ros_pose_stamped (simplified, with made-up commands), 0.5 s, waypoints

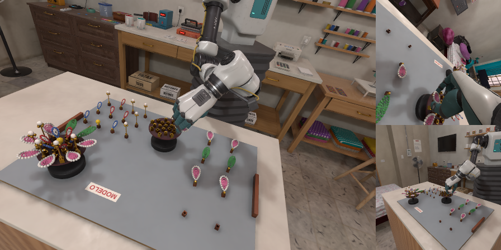R 447 -428 123, -31 -16 -94, 49 -87 -2, 13, tips 15 27 124, 15 65 125, 6 44 71, -10 41 63, -21 40 57. Base. Camera 852 -617 475, -71 36 -60, 33 93 16
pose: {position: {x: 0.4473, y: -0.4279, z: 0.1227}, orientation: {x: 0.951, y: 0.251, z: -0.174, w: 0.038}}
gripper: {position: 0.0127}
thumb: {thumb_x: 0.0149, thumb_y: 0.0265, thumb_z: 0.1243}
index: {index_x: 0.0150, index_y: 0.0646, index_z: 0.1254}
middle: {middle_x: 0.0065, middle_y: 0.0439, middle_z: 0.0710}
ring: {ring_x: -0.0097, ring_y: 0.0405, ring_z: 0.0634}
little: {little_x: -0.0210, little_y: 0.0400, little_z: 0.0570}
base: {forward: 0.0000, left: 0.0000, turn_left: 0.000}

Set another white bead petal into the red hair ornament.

pose: {position: {x: 0.4484, y: -0.4278, z: 0.1162}, orientation: {x: 0.952, y: 0.251, z: -0.170, w: 0.042}}
gripper: {position: 0.0000}
thumb: {thumb_x: 0.0149, thumb_y: 0.0301, thumb_z: 0.1237}
index: {index_x: 0.0152, index_y: 0.0614, index_z: 0.1246}
middle: {middle_x: 0.0063, middle_y: 0.0436, middle_z: 0.0723}
ring: {ring_x: -0.0098, ring_y: 0.0405, ring_z: 0.0635}
little: {little_x: -0.0207, little_y: 0.0400, little_z: 0.0570}
base: {forward: -0.0001, left: -0.0003, turn_left: 0.000}
